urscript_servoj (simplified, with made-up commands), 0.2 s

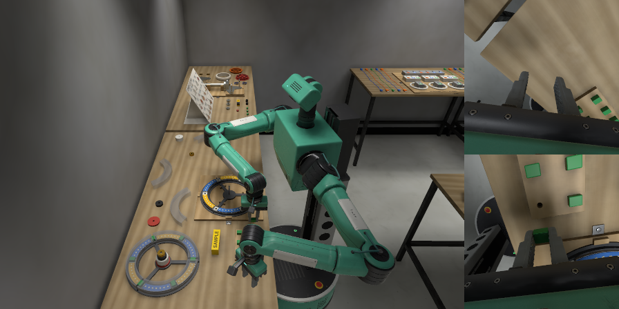R joints 91 -15 -94 98 -90 86 33, 333 222 78, 0 0 -100, 98 -18 0, 21. L joints 122 94 -116 115 -90 96 -131, 420 538 129, 1 0 -100, 46 -89 0, 39. Torso joints 598. Base. Camera 577 1145 1104, -13 -80 -58, -99 17 -1
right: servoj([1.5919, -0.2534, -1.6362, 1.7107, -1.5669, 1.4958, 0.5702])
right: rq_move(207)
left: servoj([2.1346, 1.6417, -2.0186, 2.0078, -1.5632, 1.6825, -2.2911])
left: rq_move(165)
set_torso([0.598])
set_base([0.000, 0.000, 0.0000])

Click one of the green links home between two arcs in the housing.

right: servoj([1.6050, -0.1496, -1.6301, 1.8748, -1.5583, 1.5009, 0.6293])
right: rq_move(255)
set_base([0.000, 0.000, 0.0004])
